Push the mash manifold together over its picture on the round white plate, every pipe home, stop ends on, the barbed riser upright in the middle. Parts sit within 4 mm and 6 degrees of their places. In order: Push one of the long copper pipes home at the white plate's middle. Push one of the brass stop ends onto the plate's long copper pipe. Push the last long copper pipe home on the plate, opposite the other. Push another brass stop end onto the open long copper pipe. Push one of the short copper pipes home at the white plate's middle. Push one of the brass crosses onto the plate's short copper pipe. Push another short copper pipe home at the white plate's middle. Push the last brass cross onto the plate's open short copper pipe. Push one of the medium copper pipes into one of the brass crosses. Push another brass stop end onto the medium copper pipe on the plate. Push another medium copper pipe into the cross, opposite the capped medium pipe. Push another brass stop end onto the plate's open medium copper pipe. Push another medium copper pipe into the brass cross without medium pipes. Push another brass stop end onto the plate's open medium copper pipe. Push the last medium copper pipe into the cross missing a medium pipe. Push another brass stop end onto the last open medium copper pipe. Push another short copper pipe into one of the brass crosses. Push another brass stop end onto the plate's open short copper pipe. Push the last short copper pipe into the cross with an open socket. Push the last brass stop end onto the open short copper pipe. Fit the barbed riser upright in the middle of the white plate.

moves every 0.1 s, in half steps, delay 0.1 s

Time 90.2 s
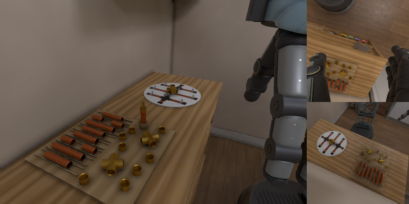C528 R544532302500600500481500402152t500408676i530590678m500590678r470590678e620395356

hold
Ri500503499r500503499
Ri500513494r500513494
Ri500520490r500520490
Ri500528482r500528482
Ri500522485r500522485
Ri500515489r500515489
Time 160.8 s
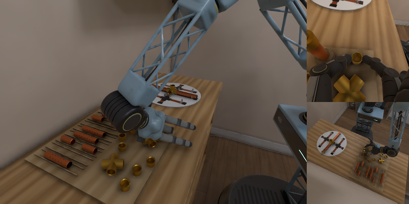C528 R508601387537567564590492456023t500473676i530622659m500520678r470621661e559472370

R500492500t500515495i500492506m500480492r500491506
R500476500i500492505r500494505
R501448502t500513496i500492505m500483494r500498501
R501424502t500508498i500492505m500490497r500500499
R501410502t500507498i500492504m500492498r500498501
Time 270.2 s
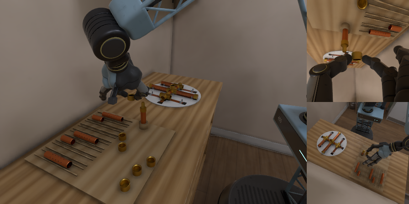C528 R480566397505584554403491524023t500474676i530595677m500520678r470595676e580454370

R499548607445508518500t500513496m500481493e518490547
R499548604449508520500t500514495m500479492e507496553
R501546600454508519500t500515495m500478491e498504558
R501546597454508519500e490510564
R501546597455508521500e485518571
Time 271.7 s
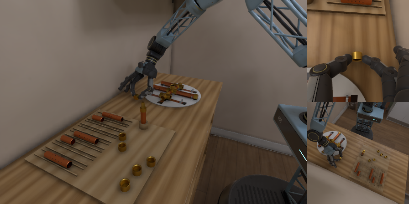C528 R480598459463583458415488552022t500474675i530594677m500520678r470594676e572473421

hold
hold
R502500499i500501500r500501500
R500504500
R500508500
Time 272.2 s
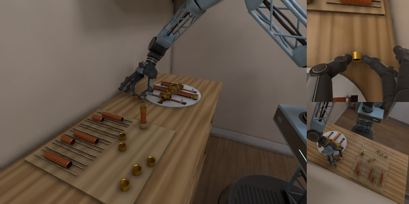C528 R480598459462582457415488552023t500474676i530594677m500520678r470594676e572473421

R500514500
R502518499503500497500
R499518498509502492500
R497516497514502486500
R498510494516502485500t500508498m500489496
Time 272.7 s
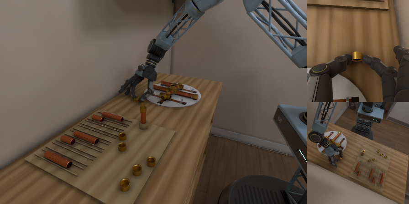C528 R480602459465585461415489552023t500474676i530594677m500520678r470594676e570474420

R499506496514502486500t500509497m500487495
Rt500510497m500484494
R499504498505500496500t500511496m500482493
Rt500513496m500480492
Rt500514495m500478491
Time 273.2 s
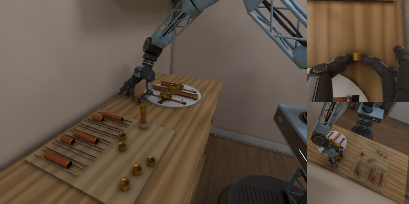C528 R480603459472591468415491552022t500475675i530594677m500520678r470594676e567474413

hold
R500504500
R500506500
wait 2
Rt500507498m500488496
Rt500499500m500499500
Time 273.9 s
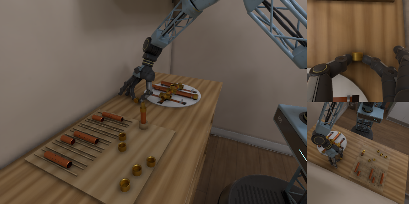C528 R480603459472591468415492552022t500475675i530594677m500520678r470594676e567474413

Rm500501500
Rt500499500
Rt500498500m500500499
R500504500m500500499
Rt500493501i500502499m500504500r500502499
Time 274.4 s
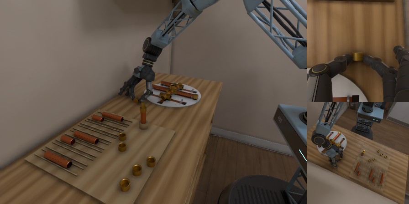C528 R480603459472591468415492552026t500474675i530594677m500523678r470594676e567474413

R502502499t500490501i500516491m500508500r500516492
R500500497505500496500t500488502i500523487m500508500r500517491
R499498493511498491500t500489502i500523485m500504500r500516490
R496498488523496481500t500491502i500515489r500513491e485494453
R494500487535494474500t500493501i500509493r500513490e483494444
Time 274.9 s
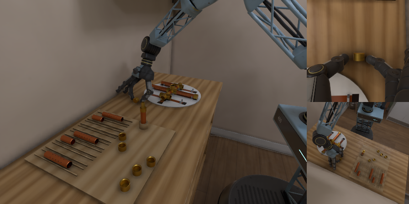C528 R480603458476593473414493551042t500465676i530617663m500531678r470612667e566474411

R493500488535494477500i500505495r500510492e485496450
R495500491526494484500i500503497r500505495
R499500498514498492500t500499500r500504496
Rt500503500r500505496
Rt500506500
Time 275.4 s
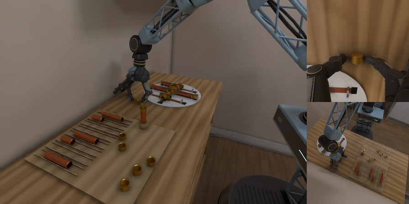C528 R479603457491599493412495546047t500460676i530624657m500531678r470620661e563473400

Rt500507500
Rr500501499
hold
R500500497
R502500493
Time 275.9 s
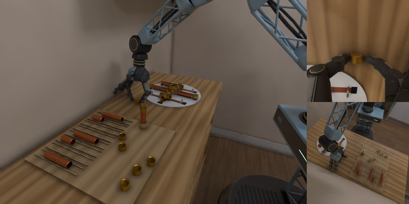C528 R479603457491599493412495546040t500467676i530624657m500531678r470625657e563473400

R504502492499502498500t500504500m500496500
Rt500506500m500495500
R500502500500500500500t500506500m500495500
Rt500506500m500495500
Rt500506500m500495500
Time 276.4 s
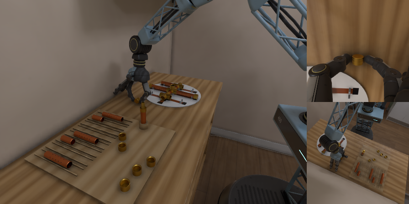C528 R480603456492599493412496547029t500472676i530624657m500525678r470625657e563473399

R501500502t500506500m500495500
Rt500503500m500499500
Rt500504498i500499501m500494498r500498501
Rt500507497i500495504m500488496r500495505
Rt500510496i500492506m500483494r500493506
R501496504500504500500i500492506m500484494r500492506
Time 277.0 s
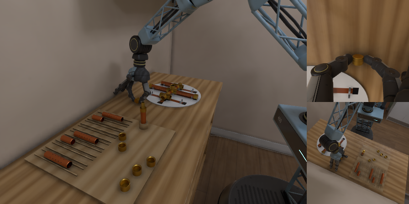C528 R480603456491599493412496547024t500476676i530623658m500523678r470623659e563473399

R506486513500510500500t500510497i500492506r500492506
R518478535500524500500i500492505r500492506
R532474565500544500500i500492505r500492505
R543476589500562500500i500492505m500485495r500492505
R549476602500574500500i500494504r500492505
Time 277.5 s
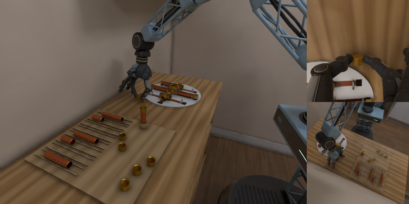C528 R483599463490599495421496561023t500476676i530610667m500522678r470611668e564471400

R553476607500578500500i500494504r500492505
R554476611500578500500i500494504r500492505
R554476611500578500500i500493504r500494503
R552476609500578500500i500493504e487522518
R551480611500578500500i500494503r500498501
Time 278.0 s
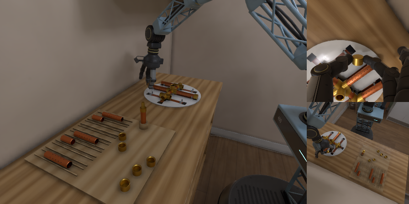C528 R498592493489599502485496599023t500476676i530600674m500522678r470598675e564474406

R552488609502578499500r500497501
R549504602502572499500
R539528584502560499500
R528540560502542499500
R515536531501522502500
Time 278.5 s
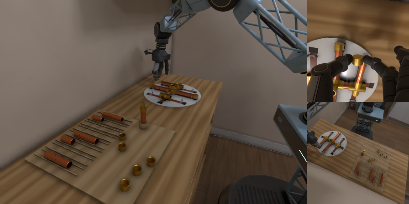C528 R509592517493599508542496590023t500476676i530595676m500522678r470595676e560482414

R505520509
R501510502
R500504500502500499500
hold
hold
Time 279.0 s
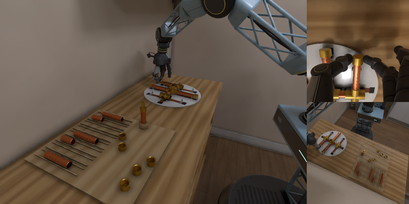C528 R511598521493599509551496586023t500476676i530595676m500522678r470595676e558486416

R502504499
R504510499500502500500
R503516497
R502518499
R502512499
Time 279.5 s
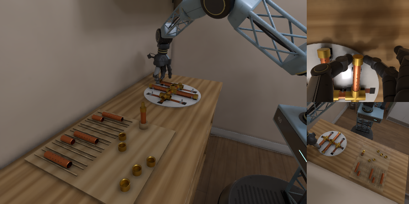C528 R512600521494599509552495585023t500476676i530595676m500522678r470595676e558486416

R504504499
R511500494
R514500492
R517500489
R517500489
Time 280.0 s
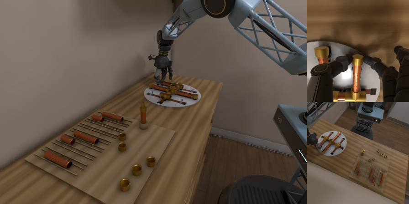C528 R514601520494599509552495585022t500476676i530595676m500522678r470595676e558485416

R514500492
R508500494
hold
R502500499
hold
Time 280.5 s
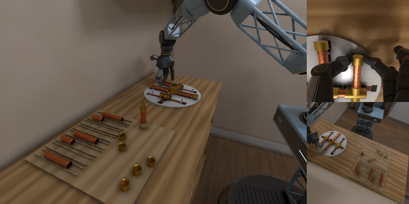C528 R516601518493599509552495585023t500476676i530595676m500522678r470595676e560483415

hold
Rt500505499m500492498
Rt500499500m500499500
Rm500501500
hold
Rt500499500m500501500
hold
Rt500494500i500502499m500505500r500502499
Rt500497500i500510495m500501500r500510495
R499494498t500494500i500512494m500504500r500512494
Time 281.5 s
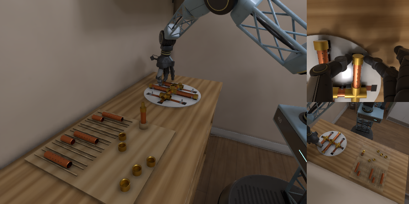C528 R516601518494599509552495585031t500472676i530598675m500527678r470597675e560483415

R498486494500498500500t500491500i500516490m500505500r500517490
R487468477500490500500t500490500i500516489m500509500r500516489e504484479
R476456458500480500500t500490500i500515489m500511500r500515489e506474467
R458462429499468498500t500490500m500512500r500511491
R448478411497458497500t500489500i500507495m500512500r500507494
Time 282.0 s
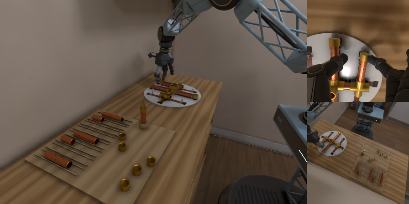C528 R513594512493599509544495590051t500462676i530619662m500536679r470619662e561480411

R440494400497454497500t500488500i500504497m500512500r500504497
R437498397497452497500t500487500m500512500
R439500395497452497500t500487500m500512500r500501499
R439500395497452497500t500487500i500502498m500512500
R439500395497452497500t500488500m500512500e496492457
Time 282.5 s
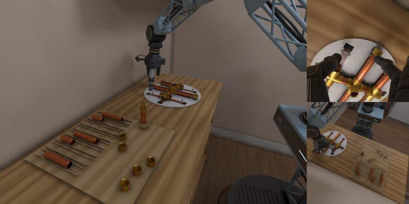C528 R497593486493600504503496600085t500445676i530622659m500554679r470624657e562473399

R438500398499454496500t500488499m500512499
R437500397500454497500t500490499
R440498397499452498500
R440498397499452498500m500502500
R440500397499452496500
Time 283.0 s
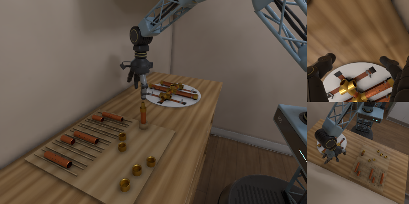C528 R482593459495600501460497592112t500431676i530623659m500567678r470624657e561472389

R437502397500454497500
R437500397500454497500e484514461
R439498395500452497500
R440500397500452497500
R442500400500456497500
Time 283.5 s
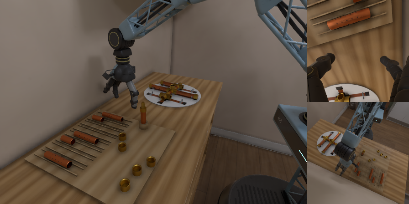C528 R465593432498600500425499567114t500430675i530623659m500568678r470624657e558474380

R447500409502458499500
R458500429502468499500
R475500456500480500500
R488502482
R496500495
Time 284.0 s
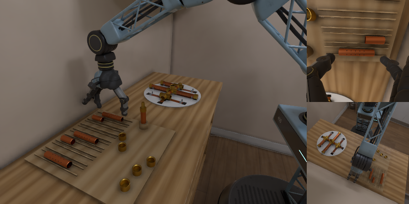C528 R455593414500600501410499543114t500430675i530623659m500568678r470624657e554478374

R500500500500500500500
hold
hold
R504508502
R507516499
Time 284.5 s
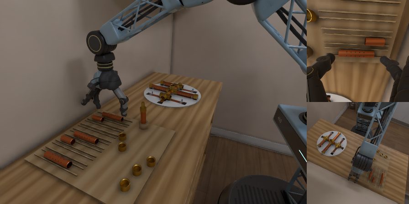C528 R455593413500600501409499543114t500430675i530623659m500568678r470624657e554479374

R506526498
R502532499
R501528502
R501520502498498501500t500504500i500502498m500498500
Rt500507500m500495500
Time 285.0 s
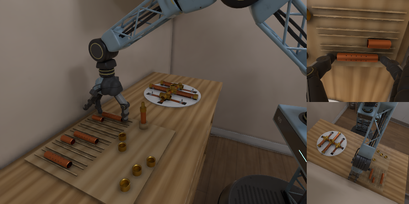C528 R456600414500600501409499542114t500430675i530623659m500568678r470624657e553480374

R500504500
Rt500503500m500495500
Rm500495500
Rt500501500m500495500
Rt500498500m500499500
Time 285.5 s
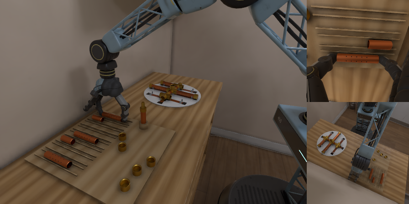C528 R456601413499600500409499542103t500435675i530622659m500562678r470624657e553480375

Rt500504501i500501499m500491501r500498502
Rt500511501i500498502m500482500r500496504
Rt500516501i500494505m500476499r500493506
R500498500i500492507r500492506
R503490503t500518500i500491507m500476498r500492506
R508478507500502500500i500493505r500492506
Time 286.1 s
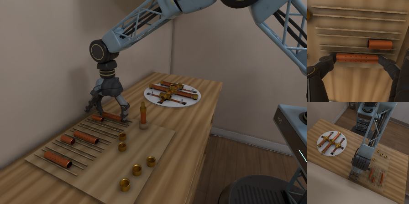C528 R456600414499600500409499542099t500436676i530613666m500559678r470616664e553480375

R527464524500504500500i500495504r500492505
R548456541500506500500m500475498r500492505e534458504
R572466563500508500500r500492505
R583486571500508500500r500492505
R588514578502510499500r500492505
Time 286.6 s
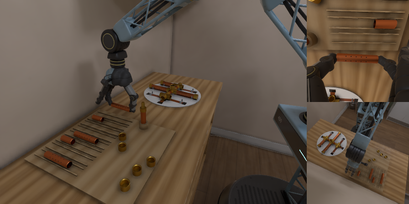C528 R467593423499600500411499546099t500437676i530607671m500559678r470605671e559472376

R583530571502510499500r500491504
R564532554
R540526537499504498500
R518512516
R507506505
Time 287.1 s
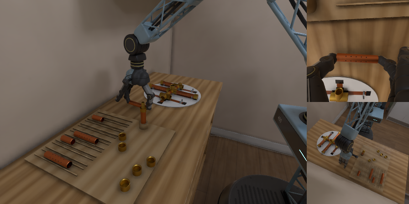C528 R483599437499600500414499551099t500437676i530606671m500559678r470595676e565467383

hold
hold
R499502498
R499506498
R500514500
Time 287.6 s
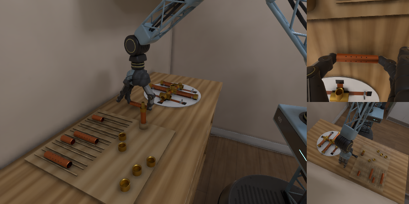C528 R484600438499600500414499551099t500437676i530606671m500559678r470595676e565467383

R500518500502502499500
R500514500
R499508498t500512500i500501499m500481499
R500504500t500504500m500494500
Rt500499500i500501500m500501500
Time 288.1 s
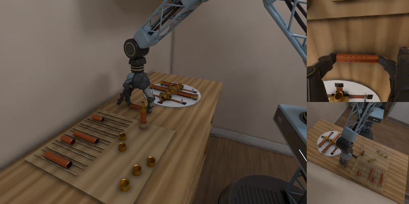C528 R484603438500600501415500552099t500437676i530605672m500559678r470595676e563469383

hold
Rt500499500
Rm500500501
Rt500497501i500501500m500503500r500502499
Rt500495501m500505500
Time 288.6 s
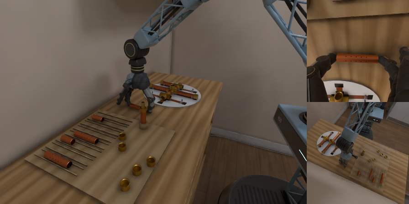C528 R483603437500600501415500552104t500434676i530606671m500562678r470595676e563469383

Ri500501499m500504500r500503498
R500494500t500495500i500510493m500506500r500515492
R500488500500502500500i500511492m500505500r500520489
R500482500501514502500i500512491r500517490
R501482502500528500500t500492499i500511491m500499499r500516488
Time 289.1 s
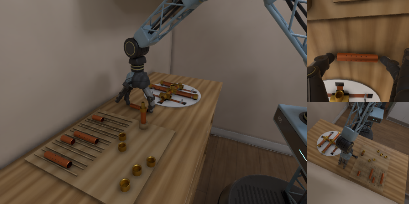C528 R483601437500600501417499555118t500428677i530616665m500569678r470614665e564468382

R501488502498544501500t500497499m500494499
R498496501498554501500t500502499m500491500r500508494
R499500498500554500500t500508499m500490500e487512472
R499500498500548500500t500510500m500489500
R500500500500546500500t500511500m500488500
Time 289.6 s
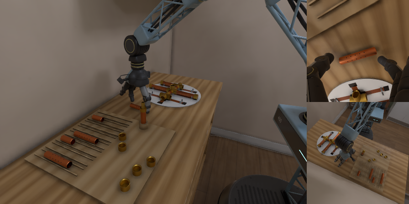C528 R483599437500600501448499585104t500430676i530623658m500558678r470625657e562470377

R500500503500546500500t500510500m500488500
R498500501500548500500t500509500m500488500
R498500501500548500500t500508500m500488500
R500500500500548500500t500509500m500488500
R499502498500548500500t500510500m500488500
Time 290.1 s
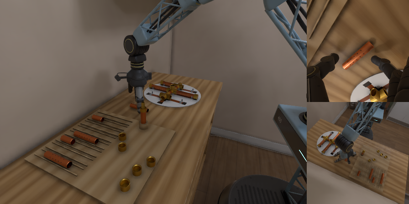C528 R483599438500600501484499599078t500441676i530623658m500542678r470625657e560471374

R498500501500548500500t500510500m500488500
R500498503500548500500t500510500m500489500
R498500501500548500500t500511500m500495500e487516477
R498502501500548500500t500512500m500496500
R497502500500546500500t500512500
